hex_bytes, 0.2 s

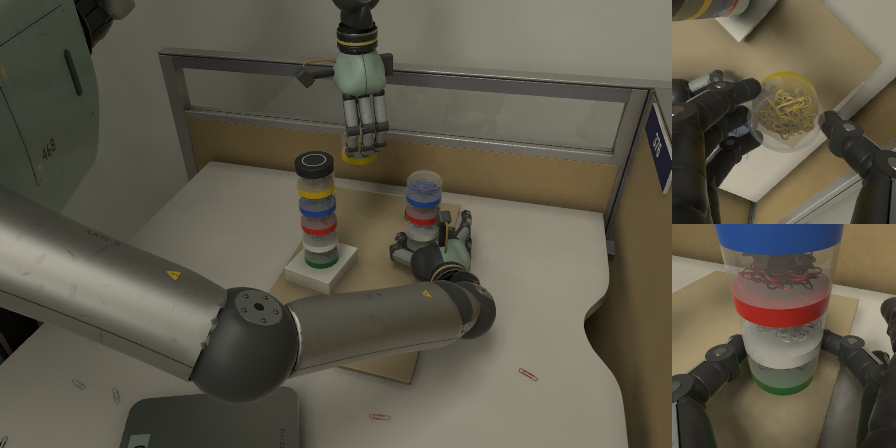R 125 570 743, -11 19 97, 99 -7 12, 51, tips 0 -36 144, 23 78 145, 0 32 146, -23 77 145. L 20 403 793, 0 100 0, -23 0 97, 53, tips 0 37 145, 23 -26 146, 0 -34 146, -23 -24 146. Base. Camera 609, -3 59 81, 100 5 0

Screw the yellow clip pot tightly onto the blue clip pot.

800800800800800800B6B8008008008008008008008008008008008006DB7197DE8057FA2DDB26800800800800800800800800800800800800800800800
